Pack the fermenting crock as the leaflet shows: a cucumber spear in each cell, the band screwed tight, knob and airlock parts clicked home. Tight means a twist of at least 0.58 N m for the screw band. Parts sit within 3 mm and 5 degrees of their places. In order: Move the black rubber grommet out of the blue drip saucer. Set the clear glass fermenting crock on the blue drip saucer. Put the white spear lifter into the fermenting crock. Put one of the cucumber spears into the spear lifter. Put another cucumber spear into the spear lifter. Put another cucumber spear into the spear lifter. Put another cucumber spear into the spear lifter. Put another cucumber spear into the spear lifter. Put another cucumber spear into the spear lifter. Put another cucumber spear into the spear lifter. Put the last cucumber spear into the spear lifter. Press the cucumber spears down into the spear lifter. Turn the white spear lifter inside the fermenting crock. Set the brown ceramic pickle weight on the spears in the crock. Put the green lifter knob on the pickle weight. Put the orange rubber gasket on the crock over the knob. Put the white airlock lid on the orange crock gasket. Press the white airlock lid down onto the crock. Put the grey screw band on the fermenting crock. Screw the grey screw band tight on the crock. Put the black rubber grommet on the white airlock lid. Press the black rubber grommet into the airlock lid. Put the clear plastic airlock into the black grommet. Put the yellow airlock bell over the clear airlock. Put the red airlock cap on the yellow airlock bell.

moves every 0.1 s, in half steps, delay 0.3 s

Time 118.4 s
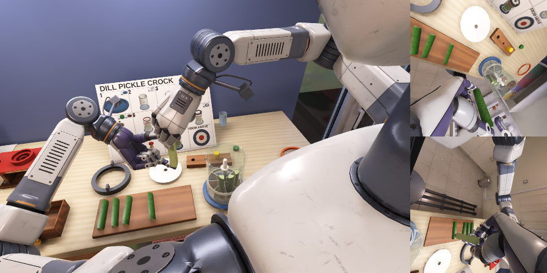C539 R478587354469589534454517413013t515527625i515566626m506543574r490540566l479539560e577544388 L474599355599500484500400500067t516508624i515398625m506455563r490457556l478458551e412599284

Rt500504498i501494498m500500497r500500498l500501498
Rt500507498i501493498r500500497l501500497
Rm500500497l501500497 Lt499486503i500512503
Rm500500497r500500497l500500498
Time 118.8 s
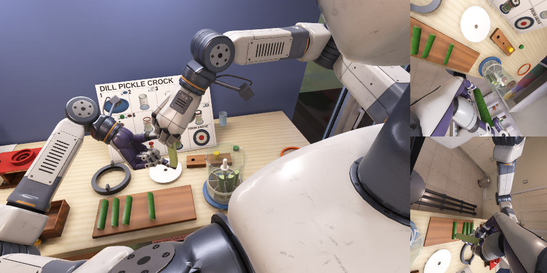C539 R478587354469589534454517413006t515531625i515561626m506543574r490540566l479539560e577544388 L474599355599500484500400500067t516508624i515398625m506455563r490457556l478458551e412599284

Rt500506499m500500497
hold
Rr499501498l500501499
Rt500504499i501495499r500501499
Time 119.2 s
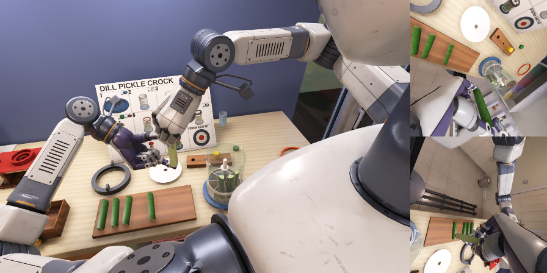C539 R478587354469589534454517413005t515532624i515561626m507544570r491540563l479539556e577544388 L474599355599500484500400500068t516509624i515398625m506455563r490457556l478458551e412599284

Rt500501500i500498500
Rt500499500i500501500r500499501l500499501
Rt500497500i499503500r500499501
Rt500495499i499505499
Rt500495499i500506499m500500502r500500502l500500502
Rt500498500i500504499l501500502
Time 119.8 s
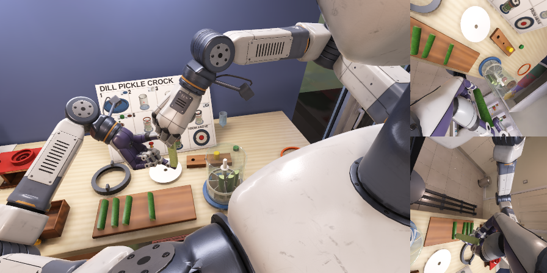C539 R478587354469589534454517413007t515531625i515562626m507543569r490540561l478540556e577544388 L474599355599500484500400500068t516509624i515398625m506455563r490457556l478458551e412599284

Ri500501500m500500502r500500502
R500500500m500500502r500500502l501500502
R500500502498498500500m500500502
R500498502m500500502r500500502l500500501
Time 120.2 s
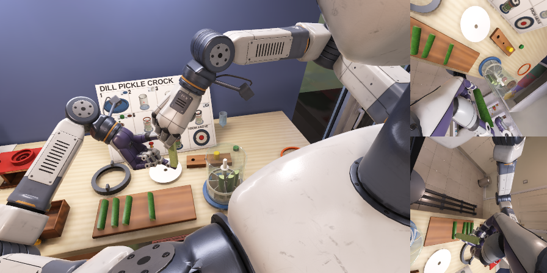C539 R478587354469589534454517413014t515527624i515567625m507543571r490540564l479539558e577544388 L474599354599500484500400500068t515509624i515398625m506455563r490457556l478458551e412599284

R500498502499498498500m499500502
hold
hold
Rt500506500i500494500
hold
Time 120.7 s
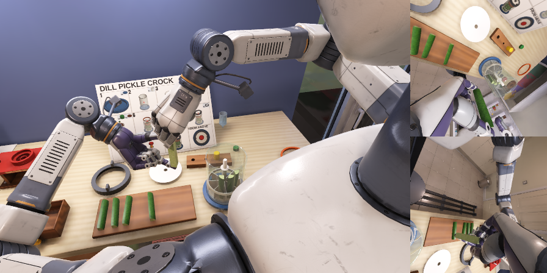C539 R478587354469589533455517412013t515527625i515567626m507543573r490540566l479539559e577545388 L474599355599500484500400500068t515509624i515398625m506455563r490457556l478458551e412599284

Ri501494500
R500502500t500502499i500497499
Rt500503498i501495498m500500498r500501498l500500498
Rm500500497r500500497
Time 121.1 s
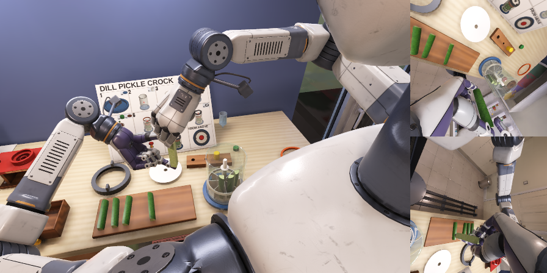C539 R478587354470589533456517412007t515531625i515564626m506543574r490540566l479539559e577545388 L474599354599500484500400500068t515509624i515398625m506455563r490457556l478458551e412599284

R502500500t500505499i500494499l501500497 Lt499486502
Ri500495499m500500497r500500497
Rl500501498
Rm500500498
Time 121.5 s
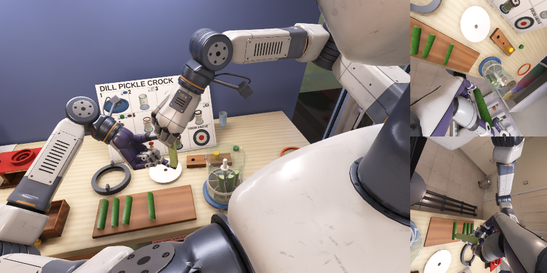C539 R478587354469589533456517412006t515532624i516562625m506543572r490540564l479539558e577545388 L474599355599500484500400500067t516509624i515398625m506455563r490457556l478458551e412599284

R500500500t501504499r499501499 Lt499490502i500509502
Lt500497501i500503501
L498500500t500501500i500499500
L496500499t500502500i500497499
L494500501t500503499i500497499
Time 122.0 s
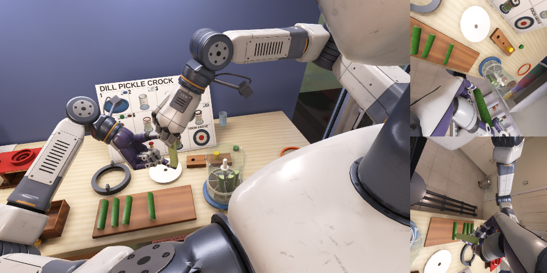C539 R478587354469589533456517412005t515533624i515562626m506544569r490541561l479540555e577545388 L474599355599500484500400500067t515508624i515398625m506455563r490457556l478458551e412599284

L485500502
R502500500 L474502504501502502500
R513498499500504500500 L451510507508508510500m500501504r500502504l500501503
R527492498500512500500 L434520509518514521500m500502507
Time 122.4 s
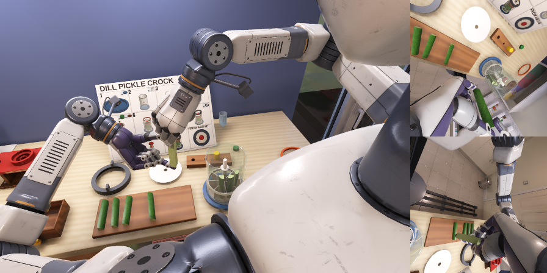C539 R478587354470589533456517412006t515532624i515562626m506543569r490541561l478540555e577545388 L474599354599500484500400500071t516512623i515397625m506455563r490457556l478458551e412599284

R542476506500536500500 L445534507531524532500i500499500m500502507r500502507l501502506e487466503
R554462515500564500500 L469544501539532543500t499499501m500500506r500500504l500501503e484460498
R568458523502586500500 L487548495544536548500m500500505r500500504
R580466528502598500500e569408463 L492548492545536550500l500500502
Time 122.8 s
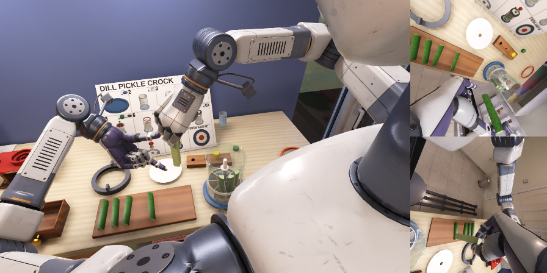C539 R480587354471590534453517414005t515532624i515562626m506543569r490541561l478540555e579544389 L465601356598508480507400494073t516513623i515395624m506456566r490458558l478459553e412597285

R586482534502604500500e561416459 L492550492545534550500r500500502
R589492538500606500500e551430461 L492552492543534550500r500500502
R588500542500604500500e538444464 L494552492544534548500l500500502
R586506544500606498500 L494552492544536548500r500501501
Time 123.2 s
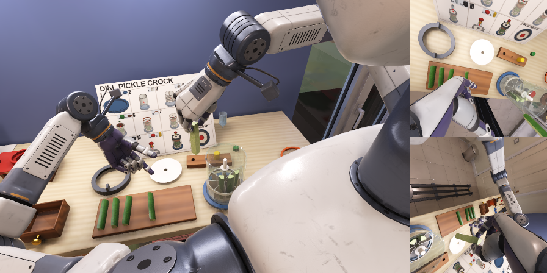C539 R494580358491589545416518449005t515532624i515562626m506543569r490541561l478540555e592529384 L460612355583543466530412463072t515512623i515395624m506457574r490459564l478460556e409591283

R566532533500604498500 L495552488544536548500r500501501e496510458
R540562522500596498500 L495552488544534548500e497514452
R516600512503566497500 L495554488544534548500
R503624505501532496500 L493554488542534545500
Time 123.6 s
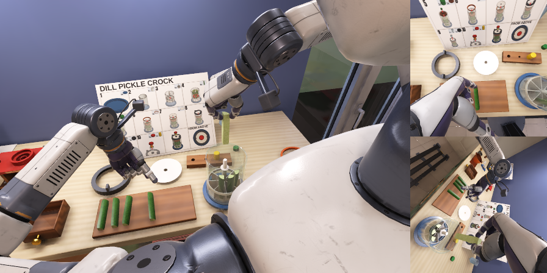C539 R513579366522589539403517516005t516532624i515562626m506543569r490541561l478540555e600517377 L457623353554577467542441431072t515512623i515395624m506457574r490459565l478461559e408591278

R500628500500510498500e437548530 L495550488538530540500
R502614499e448548526 L499544489533526535500
R500582498e463538518 L500536492523516524500
R501554496 L499530496513508514500
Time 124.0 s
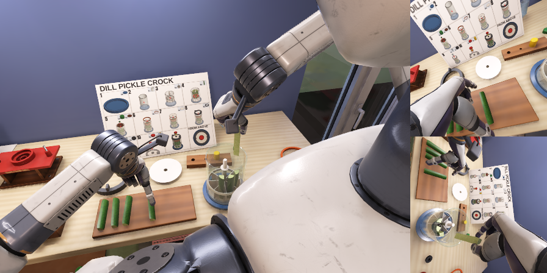C539 R519596369539589525421518559005t516532624i515562626m506543569r490541561l478540555e589518378 L454635351519597484536478409072t515512623i515395624m506457574r490460566l478461559e408593268

R498524500 L498518500
R500508500
L500502500500500500500
hold
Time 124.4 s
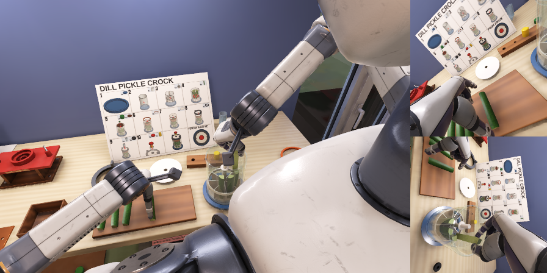C539 R519614369539589525422518560005t516532624i515562626m506543569r490541561l478540555e581526382 L454642350500600499526499403072t515512623i515395624m506457574r490460566l478461559e408595261

hold
R501502502498490501500 L498508500
R503504505497482503500t500503499i501496499 L499516498
R505506503 L500526498
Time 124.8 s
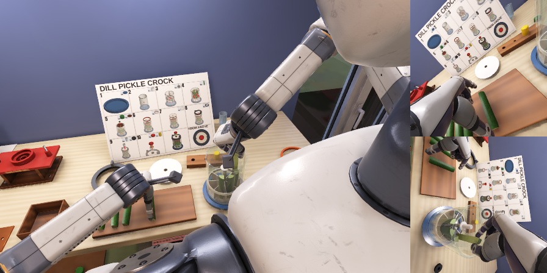C539 R519615369539589525422518560005t516532624i515562626m506543569r490541561l478540555e581527382 L453643350500600500526500403072t515512623i515395624m506457574r490460566l478461559e408595261

R504510501500494502500m500500501r500500501l501500501 L502528500
R500516500t500503500i500497499 L500528500
R498522500 L498522500
R496530499m500500501 L500514500
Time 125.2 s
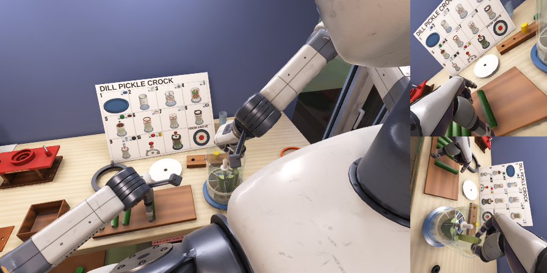C539 R519615369536589527417517553006t515532624i516562626m506543569r490541561l478540555e585528383 L453646350500600500526500403072t515512623i515395624m506457574r490460566l478461559e408596260

R496536499t500503499
R496536499r500500501
R497534497e478518505
R499530498l500500501
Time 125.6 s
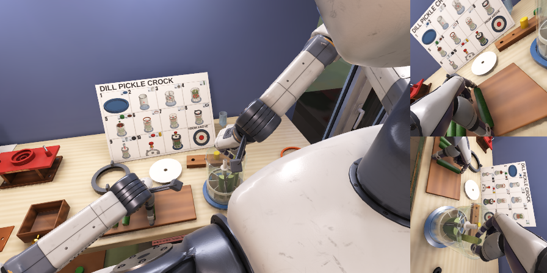C539 R519621369535590527417517553006t515532625i515562625m506543570r490541562l479540556e582532385 L453651350500600500526500403072t515512623i515395624m506457574r490460566l478461559e409598260

R500526498
R500518500
R500512502
hold
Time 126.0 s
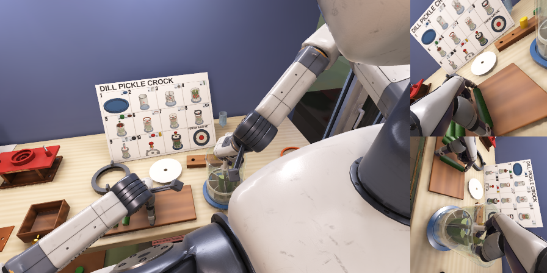C539 R519626369536589527417517553006t515532624i515562625m506543570r490541563l479540556e579535386 L453651350500600500526500403072t515512623i515395624m506457574r490460566l478461559e409597260

hold
hold
Rt500501500i500499500
Rt501500500i500500501
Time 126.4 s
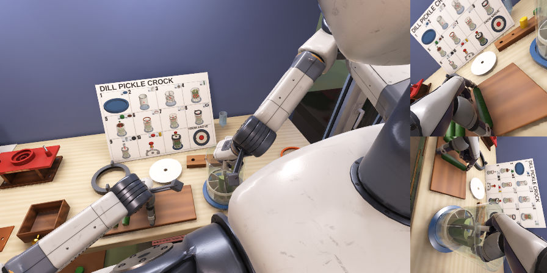C539 R519629369535589527417517553006t515532624i515562625m506543570r490541563l479540557e578537386 L453651350500600500526500403072t515512623i515395624m506457574r490460566l478461559e409597260

R500494500t500499500i500501500
R500484500t500499500
R500460500
R500432500
R498426500498484500500m500500501r500500501l500500501e544448482
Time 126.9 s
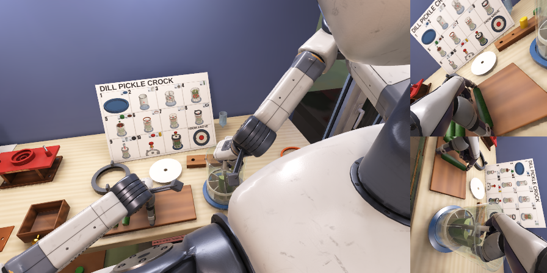C539 R519629369535589527417517553007t516531624i515563626m506543570r490541563l479540557e579537386 L453651350500600500526500403072t515512623i515395624m506457574r490460566l478461559e409597260

R492442500498456500500i500501500m500500502r500500502
R488466499496432499500m500500502l500500501
R487482501496422499500t500499500m500500502l500500501
R487492501496420499500m500500502r500499501e564504499
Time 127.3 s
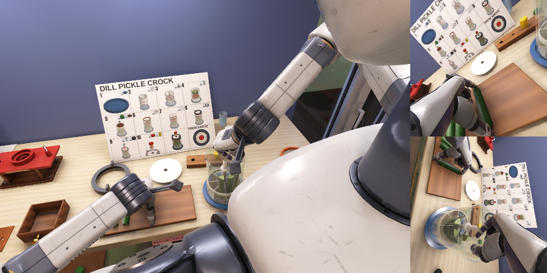C539 R518618369534590528415517550007t515531624i515563625m506544571r490541563l479540557e584529384 L453651350500600500526500403072t515512623i515395624m506457574r490460566l478461559e409597260

R487496501496420499500e556502497
R485498501496422499500l501499501e544502496
R487498503496424499500e536502496
R487498503496426499500
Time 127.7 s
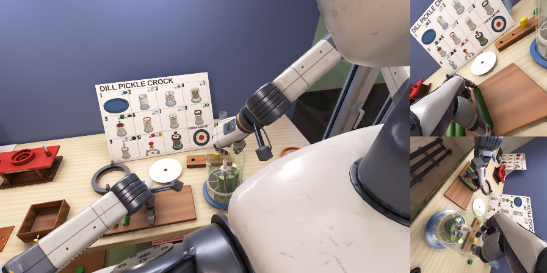C539 R515613369519590539402519503008t515530624i516564625m506543573r490541565l478540559e597528384 L453651350500600500526500403072t515512623i515395624m506457574r490460566l478461559e409597260

R486496505496428501500e528540513
R486498505496432501500e528582528
R491498504496436501500e522590528
R493500504498442500500e505574522
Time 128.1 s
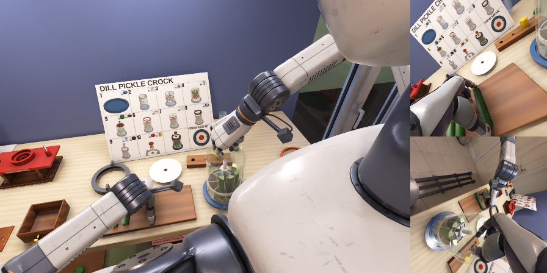C539 R512612369498591542414519453009t515530624i516564625m506543574r490540566l479539559e604528383 L453651350500600500526500403072t515512623i515395624m506457574r490460566l478461559e409597260

R493498502500456500500
R494506501500472500500
R496532499500486500500
R498556500e488524507
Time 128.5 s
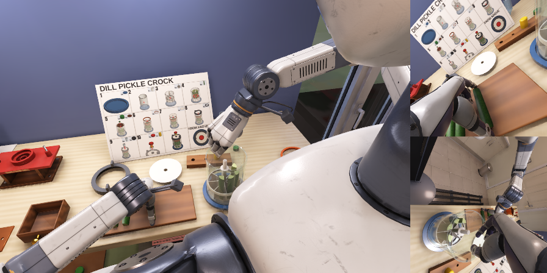C539 R509612370481592535441517421009t515530624i516564625m506543574r490540566l479539559e608543388 L453651350500600500526500403072t515512623i515395624m506457574r490460566l478461559e409597260

R500558502e488520505
R500546502e493516504
R500532500e495514503
R500520498
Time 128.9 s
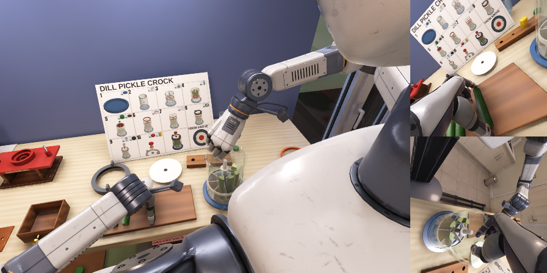C539 R508617370476592532452517414009t515530624i516564625m506543574r490540566l479539559e606549389 L453651350500600500526500403072t515512623i515395624m506457574r490460566l478461559e409597260

R504510499
R506502499
R506500499
R506500499
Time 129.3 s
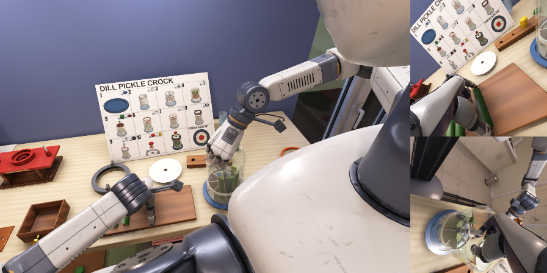C539 R508624370476592532452517414009t515530624i516564625m506543574r490540566l479539559e605552390 L453651350500600500526500403072t515512623i515395624m506457574r490460566l478461559e409598260

R507500498
R507500498
hold
R500500500
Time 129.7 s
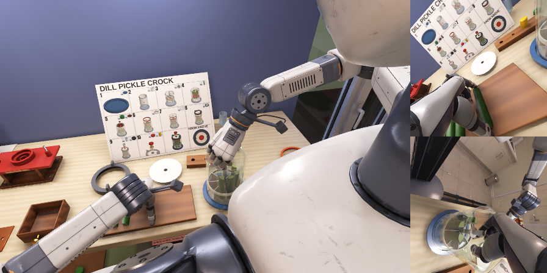C539 R509625370476592532452517414009t515530624i516564625m506543574r490540566l479539559e606552390 L453651350500600500526500403072t515512623i515395624m506457574r490460566l478461559e409597260

R496498501i499500500
R494492501
R496482501
R498474500
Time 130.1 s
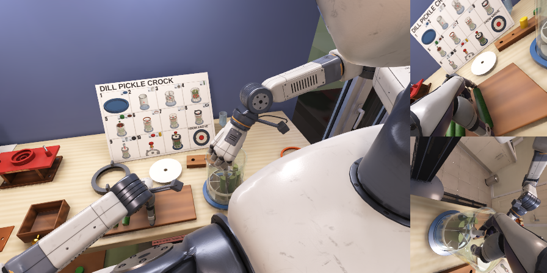C539 R510625370476592532452517414009t515530624i516564625m506543574r490540566l479539559e607552390 L453651350500600500526500403072t515512623i515395624m506457574r490460566l478461559e409597260

R500480500
hold
hold
Lt501499500i500503501
